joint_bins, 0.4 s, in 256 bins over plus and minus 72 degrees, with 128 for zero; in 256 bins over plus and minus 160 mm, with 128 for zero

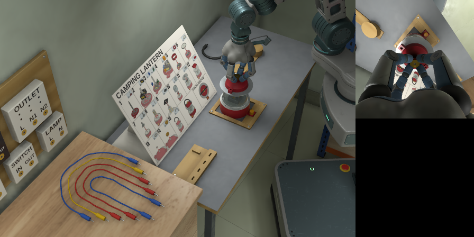R joints 60 -76 10 110 0 60 -39, 478 -44 164, 0 0 -100, 57 83 0, 18, tips 0 -19 156, 19 0 157, 0 19 156, -18 0 156. Torso joints 573. Base. Camera 673 1286 1370, 1 -68 -73, -100 2 -3

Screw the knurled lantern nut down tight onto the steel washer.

129 127 129 127 128 128 208 6 128 128 128 128 128 128 128 128 128 128 128 128 128 128 128 128
